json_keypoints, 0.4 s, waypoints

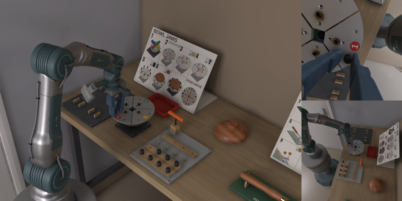R 439 -177 106, -1 4 -100, -74 67 3, 25. Base. Camera -977 -443 1202, 81 6 -59, 6 -100 -1
{"arm": {"points": [439.9, -182.0, 226.0, 455.9, -191.8, 105.4, 422.5, -161.8, 106.9]}, "base": [0.0, 0.0, 0.000]}

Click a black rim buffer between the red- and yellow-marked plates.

{"arm": {"points": [433.7, -185.0, 253.3, 449.6, -194.8, 132.7, 416.2, -164.8, 134.2]}, "base": [0.8, -0.1, 0.000]}
